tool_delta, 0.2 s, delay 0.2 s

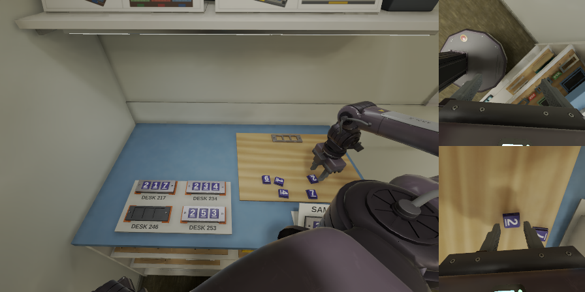R 394 585 411, 0 100 0, 19 0 -98, 43. L -209 613 5, -12 99 0, -62 -7 78, 110. Base. Head -34 46. Camera 643, 0 72 69, 100 0 0

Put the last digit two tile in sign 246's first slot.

R499500500500500500500 L500500500
